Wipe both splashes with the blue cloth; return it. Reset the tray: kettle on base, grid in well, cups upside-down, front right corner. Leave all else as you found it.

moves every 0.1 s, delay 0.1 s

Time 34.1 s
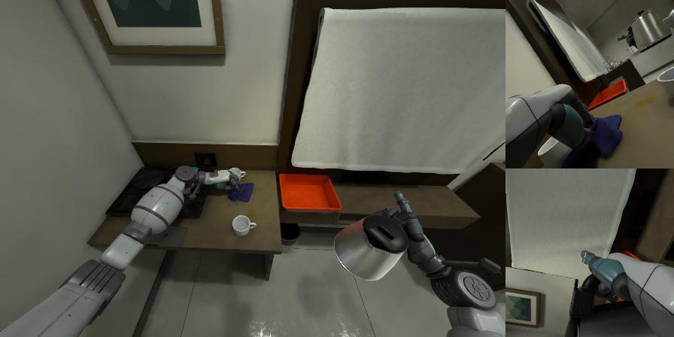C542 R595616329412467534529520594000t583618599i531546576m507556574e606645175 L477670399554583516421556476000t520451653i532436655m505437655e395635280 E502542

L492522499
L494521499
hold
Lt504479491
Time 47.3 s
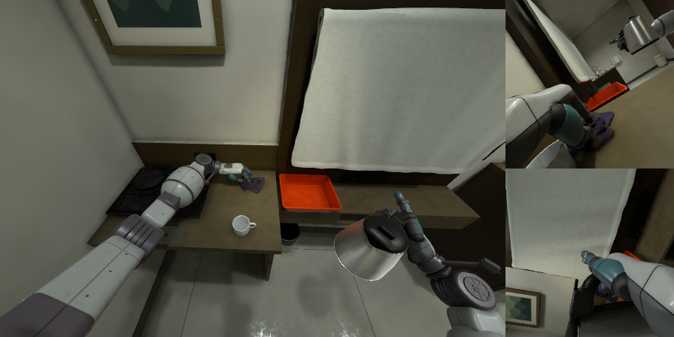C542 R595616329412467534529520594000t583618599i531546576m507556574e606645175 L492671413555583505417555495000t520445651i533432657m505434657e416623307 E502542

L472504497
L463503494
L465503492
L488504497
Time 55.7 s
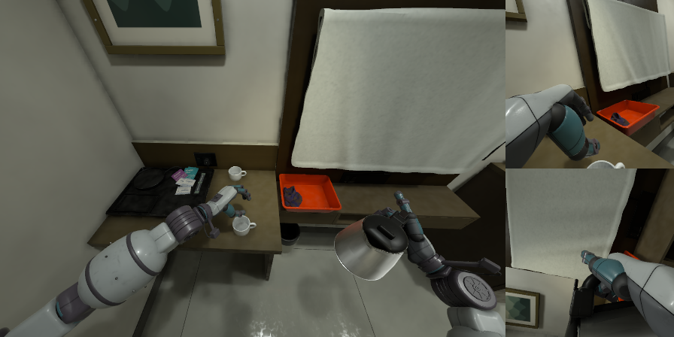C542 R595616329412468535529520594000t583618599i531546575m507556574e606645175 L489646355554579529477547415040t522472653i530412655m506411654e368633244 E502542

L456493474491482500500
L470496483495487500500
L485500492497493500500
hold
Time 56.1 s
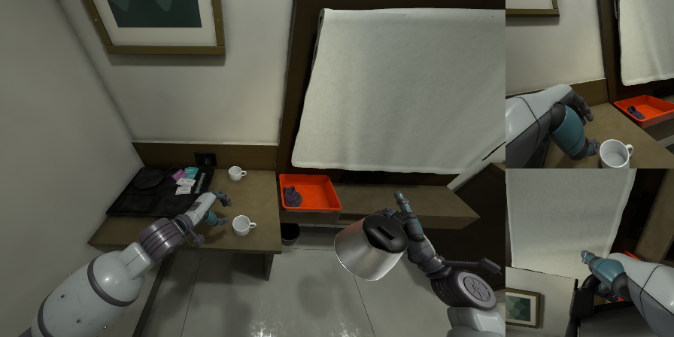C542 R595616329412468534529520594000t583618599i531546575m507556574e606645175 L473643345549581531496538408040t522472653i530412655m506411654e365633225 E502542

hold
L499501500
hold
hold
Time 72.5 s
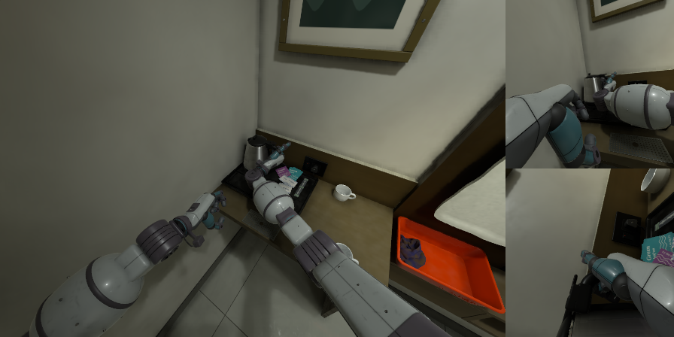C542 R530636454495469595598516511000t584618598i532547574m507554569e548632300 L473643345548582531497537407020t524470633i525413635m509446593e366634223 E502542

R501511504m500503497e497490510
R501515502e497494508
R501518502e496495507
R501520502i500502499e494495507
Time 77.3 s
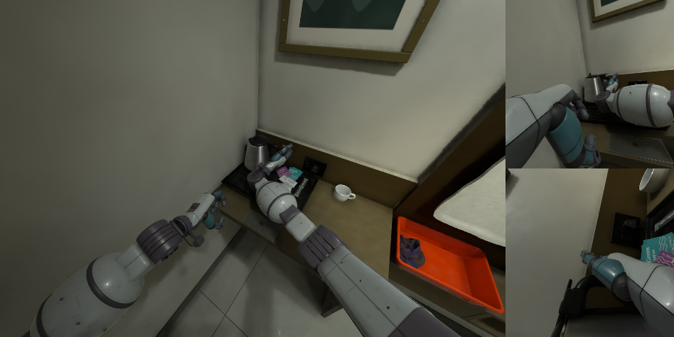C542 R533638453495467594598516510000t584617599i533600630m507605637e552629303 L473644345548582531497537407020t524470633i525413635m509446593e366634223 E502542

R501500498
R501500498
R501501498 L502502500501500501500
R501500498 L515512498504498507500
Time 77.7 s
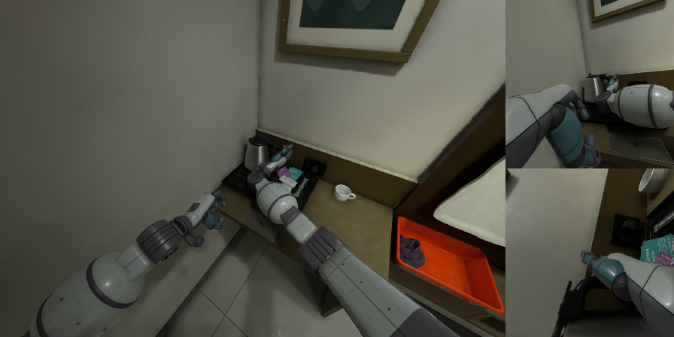C542 R533638453495467594598516510000t584617599i533600630m507605637e552630302 L473644345548582531497537407020t524470633i525413635m509446593e366634223 E502542

R502499496 L530522496507496515500
R507494486e521513488 L543527494506494523500
R514489474e534521477 L547525495502493528500
R520487465499499499500e542525468 L545517499494498527500
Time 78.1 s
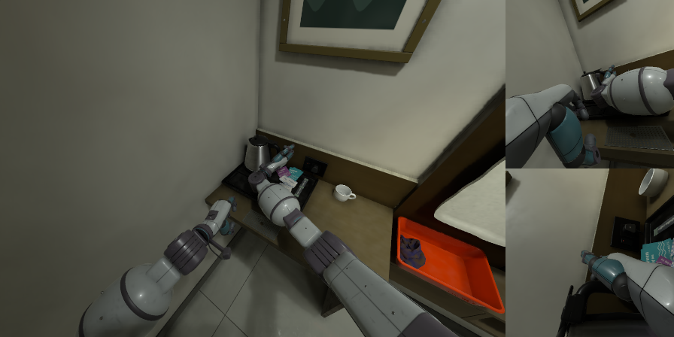C542 R535636449496467594598516510000t584617599i533600630m507605637e556632300 L484652344527588539493543410020t524470633i525413635m509446593e382646222 E502542

R522484463498498497500e546522464 L539509503486505524500
R530483461495495493500e561518459 L528504507482515516500
R538484459493491490500e574515451 L520506508480522508500
R549481457494484489500e578514438 L515508508482525502500
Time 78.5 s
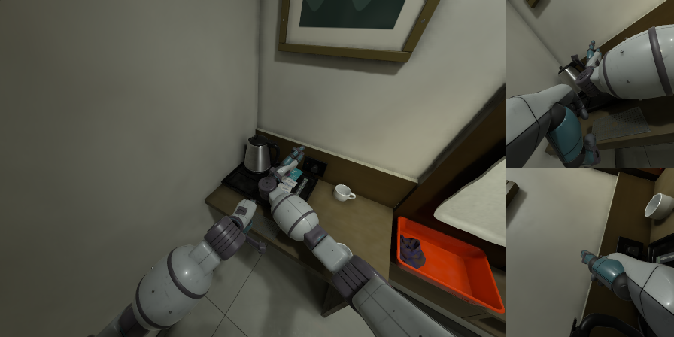C542 R544630433489473596598511514000t584617599i533600630m507605637e575641285 L497657345503597522473522406020t524470633i525413635m509446593e401654242 E502542

R552480458497478489500e571511428 L516513507485524500500
R547480464501473489500e570499436 L515521505490517501500
R537479473505471489500e572481455 L514525505495509503500
R524484483507472490500 L510527504498504503500
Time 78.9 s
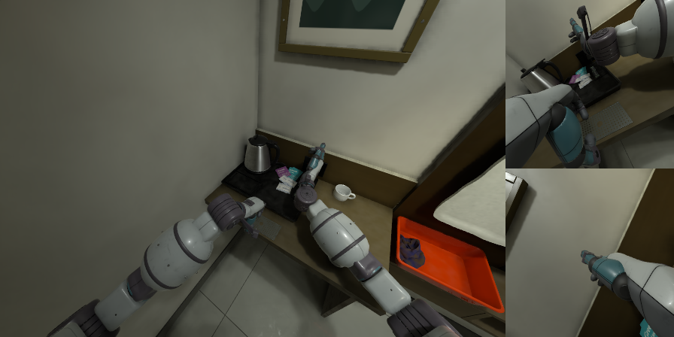C542 R561622418457480588590497543000t584618599i533600630m507605637e604645261 L503664347504600503448505415020t524470633i525413635m509446593e398648260 E502542

R514488489508475491500 L506522504
R506489492508477491500 L503518503
R503487493508479489500 L501512501500500500500
R502486493508479487500
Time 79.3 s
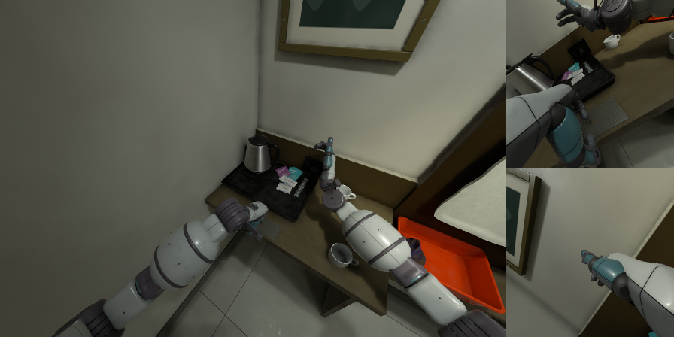C542 R565616412429480567570480569000t584618599i533600630m507605637e625635254 L506672348502600502446503416020t524470633i525413635m509446593e400649260 E502542

R502485490508479485500
R502482485507481479500
R504480478505486473500
R509479473501496471500
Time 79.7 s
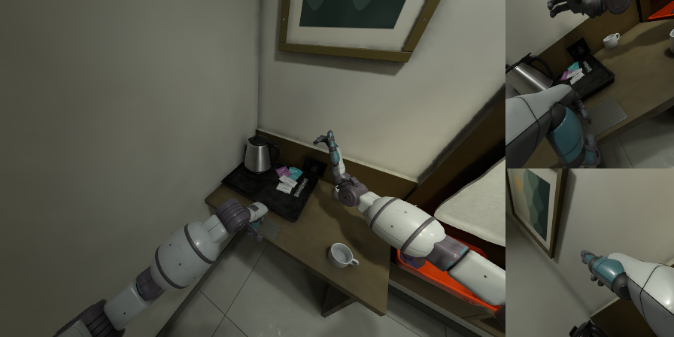C542 R565611406411494545544459580000t583618599i533600630m507605637e643612261 L505673348501600502446503416020t524470633i525413635m509446593e400649259 E502542

R512482471497504472500
R510488475495507479500
R506492484495506487500
R504497490496506491500
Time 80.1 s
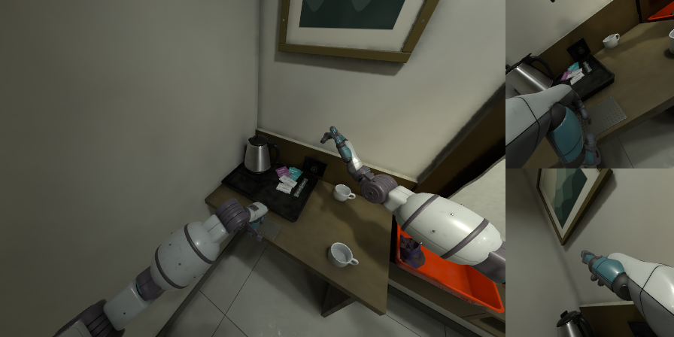C542 R569606396416525548531450580000t583618599i533600630m507605637e655600250 L505673348501600503446503416020t524470633i525413635m509446593e400649260 E502542

R505496491497505492500 L500501502
R508498489496506493500
R508495489497506493500
R508498488495508492500e468540484
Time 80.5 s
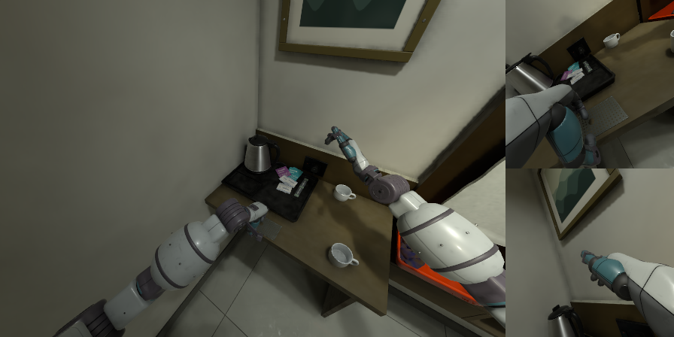C542 R570605391423537552531450581000t583618599i533600630m507605637e646619239 L506673348501600502446503416020t524470633i525413635m509446593e401649260 E502542

R510493483492511488500e468536485
R514493476488516483500e468533487
R518490471485518480500
R519488469483519479500
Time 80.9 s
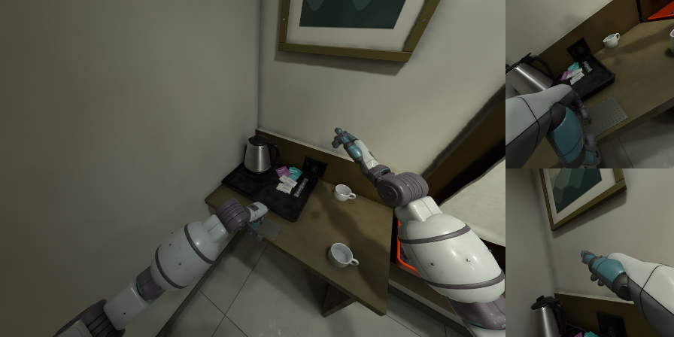C542 R576604384441557558536454581000t583618599i533600630m507605637e633634232 L506673348501600502446503416020t524470633i525413635m509446593e401649260 E502542

R518488471483515481500
R515490476486511484500
R510494486490505490500
R503498494495501495500
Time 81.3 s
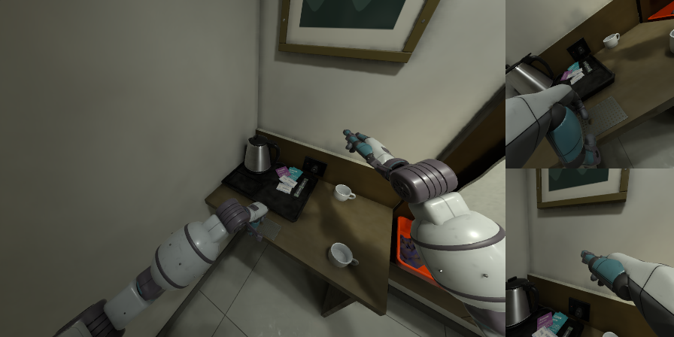C542 R584601373469579553542461582000t583618599i533600630m507605637e634632234 L506673348501600502446503416020t524470633i525413635m509446593e401649260 E502542

hold
hold
R499500500500500500500
hold
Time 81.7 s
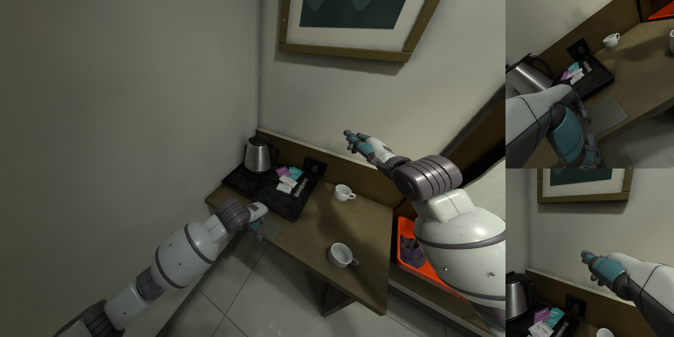C542 R585600372471581551541462583000t583618599i533600630m507605637e637630235 L506673348501600502446503416020t524470633i525413635m509446593e401649260 E502542

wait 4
L500500501
hold
hold
hold
Rt501499501i500501502
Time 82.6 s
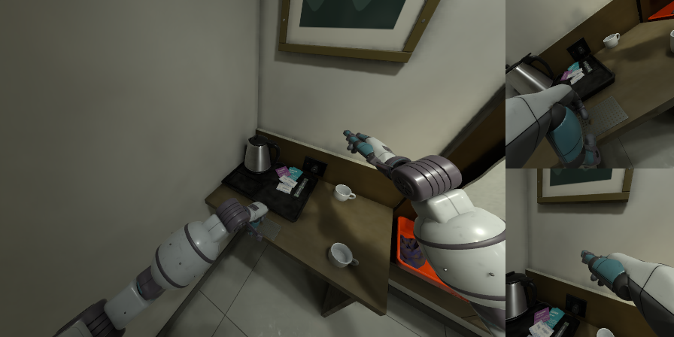C542 R585600372471581551541462583000t583618599i533600630m507605637e637630235 L506673348501600502446503416020t524470633i525413635m509446593e401649260 E502542

Rt512481512i499505511m500502503
Rt511444536i498518521m500507508
Rt483409551i497524521m499514513
Rt432391541i498526509m499520513
Rt435424521i499506503m499513508
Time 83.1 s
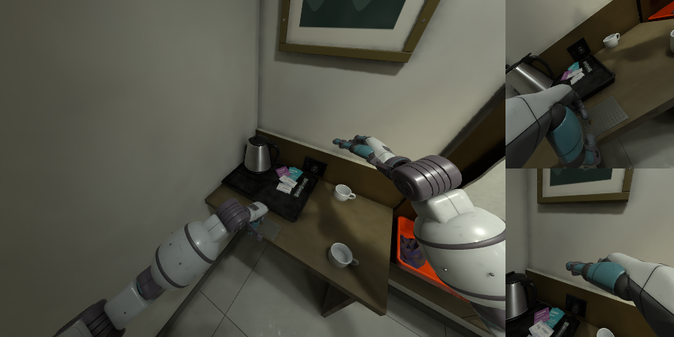C542 R585600372471581551541462583029t594567633i531620652m507613646e637630236 L506673348501600502446503416020t524470633i525413635m509446593e401649260 E502542

Rt453463503i500501500m500506503
Rt483483496m500504501
Rt491492497i500501500
hold
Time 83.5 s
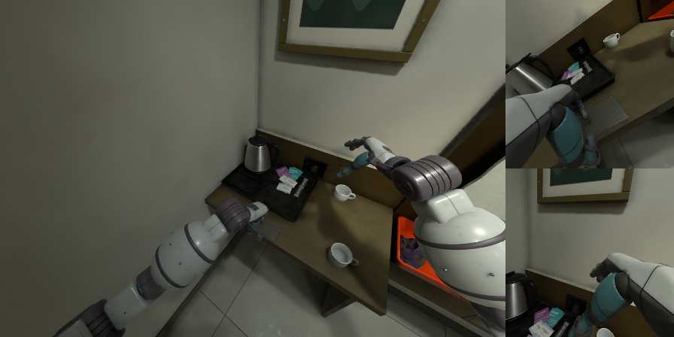C542 R585601372471581551541462583116t526492654i530629654m506628654e637630235 L506673348501600502446503416020t524470633i525413635m509446593e401649260 E502542

Rt497498499 L500501499
L501503499
L501505498
L501505498499501500500
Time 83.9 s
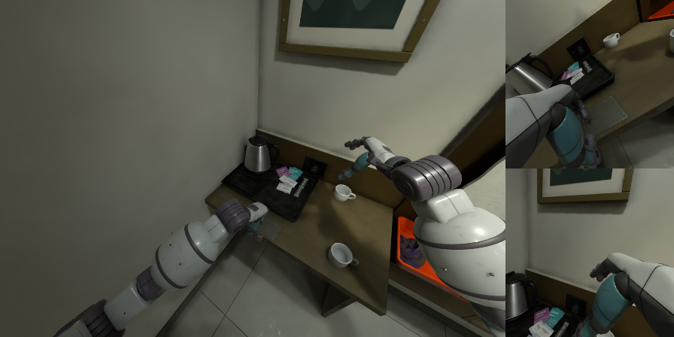C542 R585600372471581551541462583119t522486652i530628654m506630654e637630235 L506674348501600502446503416020t524470633i525413635m509446593e401649260 E502542

L501506497
L501506498
L501506499500500501500
L500505500
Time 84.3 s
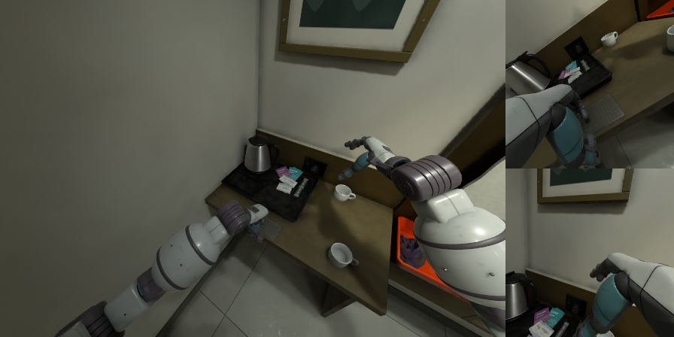C542 R585600372471581551541462583119t522486652i530628654m506630654e637630235 L506676347501600501445502417020t524470633i525413635m509446593e401649259 E502542

L500506500
L500506499
L500506500
L500506500
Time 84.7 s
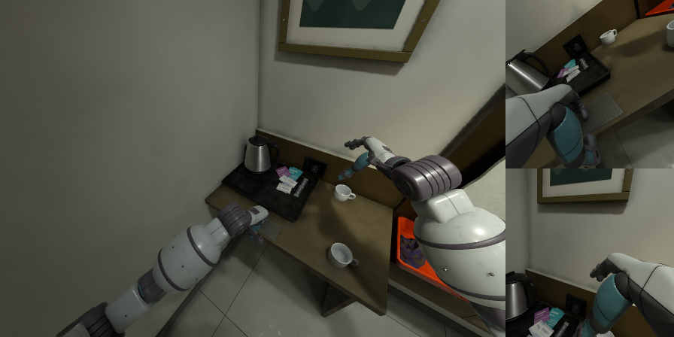C542 R585601372471581551541462583119t521486652i530628654m506630654e637630235 L506678347500600502445502417020t524470633i525413635m509446593e401650258 E502542

L500506500
L500499499
hold
Li500499501
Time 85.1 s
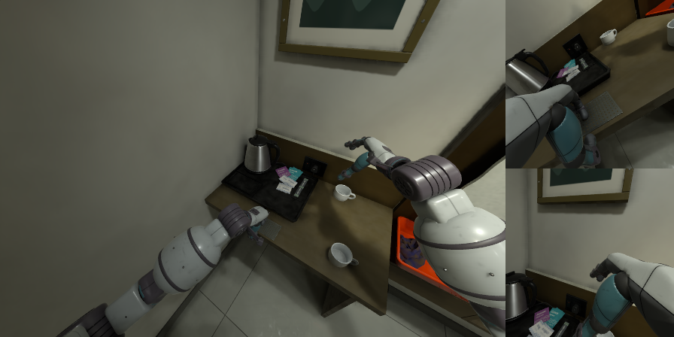C542 R585601372471581551541462583119t521486652i530628654m506630654e637630236 L506679347501600502445502417020t524470633i525414634m509446593e401650258 E502542

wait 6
Li499500500
Lt500499500i500502500
Lt500495500i500505500
hold
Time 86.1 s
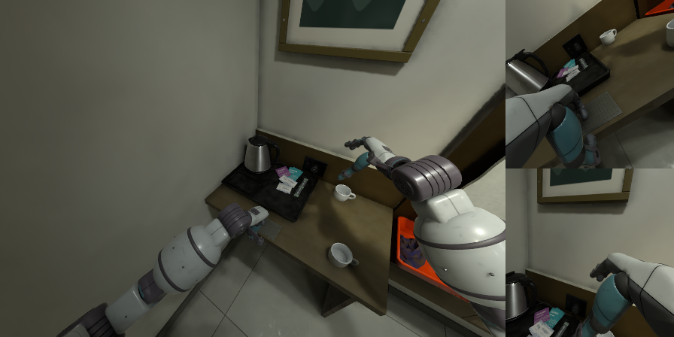C542 R585600372471581551541462583119t521486652i530628654m506630654e637630236 L506679347500600502445502417020t524470633i525413635m509446593e401650258 E502542

Li501505500
Li500499500
Lt500499500
Lt500498500
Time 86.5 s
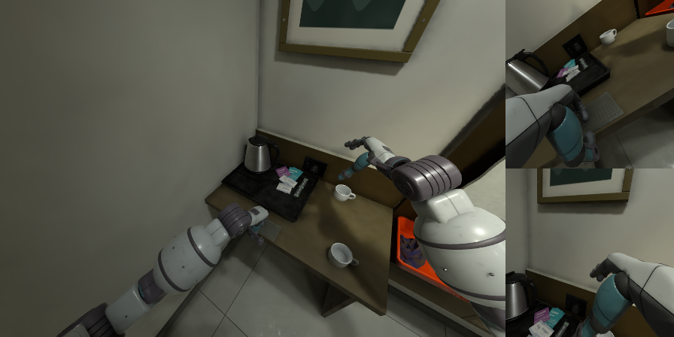C542 R585600372471581551541462583119t521486652i530628654m506630654e637630235 L506679347500600502445502417012t524465633i526418635m509446593e401650258 E502542

Lt500497500
Lt500497500
Lt500497500
hold
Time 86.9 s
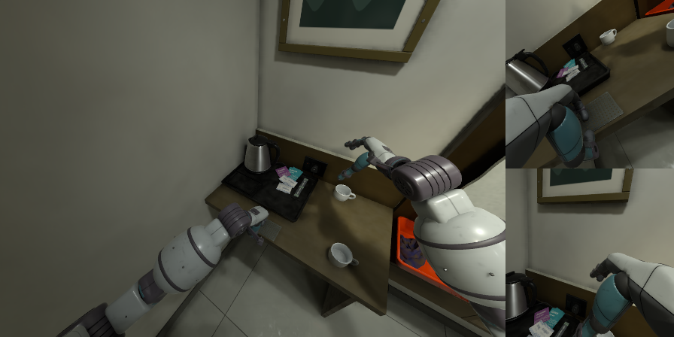C542 R585600372471581551541462583119t521486652i530628654m506630654e637630235 L506679347500600502445502417011t524462633i526416635m509446593e401650258 E502542

hold
L500501500
hold
Lt500502500
L500502500t500501499i500503499m500500498
Lt501497498i501507498m500501496
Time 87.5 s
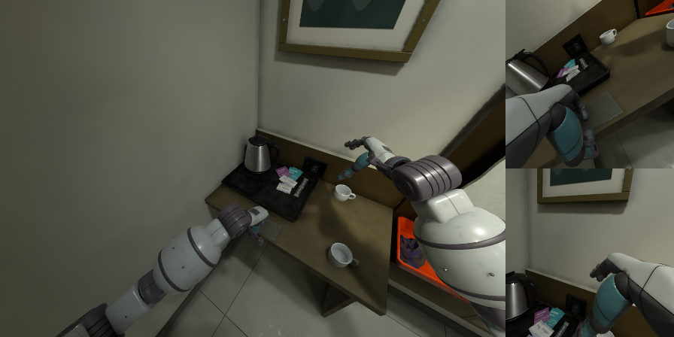C542 R585600372471581551541462583119t521486652i530628654m506630654e637630236 L506679347501600502445502417010t524461633i526416635m509446593e401650258 E502542

Lt501492497i502510497
Lm500500496
Lt501491496m500500496
L500502500i501509497m500500496
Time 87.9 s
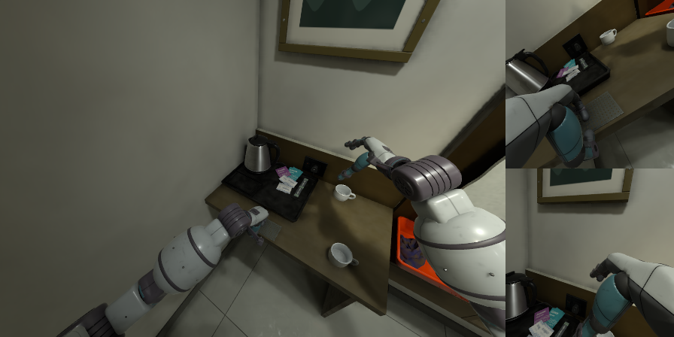C542 R585601372471581551541462583119t521486652i530628654m506630654e637630236 L506679347501600502445502417010t525462633i526418635m509446589e401650258 E502542

Lm500500496
Lm500500496
hold
Lm500500496
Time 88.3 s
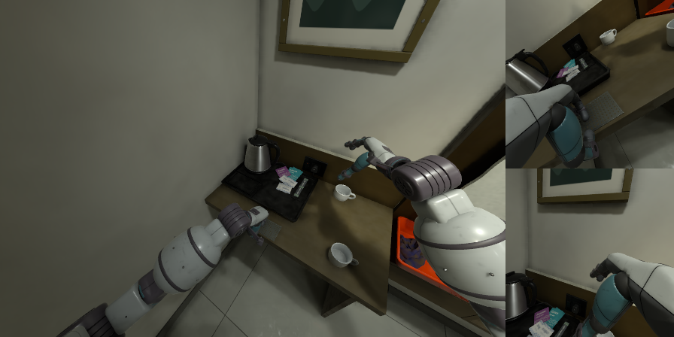C542 R585601372471581551541462583119t521486652i530628654m506630654e637630236 L506679347501600502445502417010t524462633i526418634m509446583e401650258 E502542

hold
hold
Lm500499498
hold
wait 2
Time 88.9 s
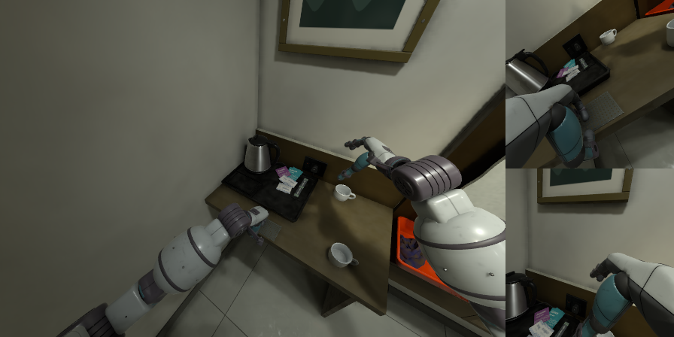C542 R585600372471581551541462583119t521486652i530628654m506630654e637630236 L506679347501600502445502417010t524462633i526418634m509445579e401650258 E502542

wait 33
R505508503497494493500t500508501i500497500m500496500 L499497500
R509516506493489487500t500512501i500493500m500493500 L499493500
R514522508491484482500t500514501i500491500m500490500 L500489501
R516526509490481480500t500507500i500493499m500489500 L501487501
R518529509490479479500t500506500i500493499m500489500 L499482504
